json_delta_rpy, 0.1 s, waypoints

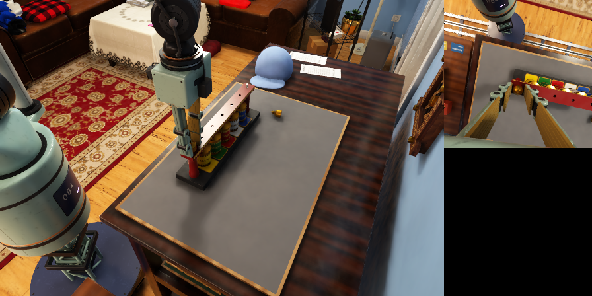R 542 -5 164, 0 0 -100, 41 91 0, 36. Camera 622 -562 707, 0 70 -71, 100 0 0

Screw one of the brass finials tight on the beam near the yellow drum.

{"arm": {"position": {"x": -0.2, "y": -0.5, "z": 0.2}, "rotation": {"roll": -0.5, "pitch": 0.1, "yaw": 28.7}}}
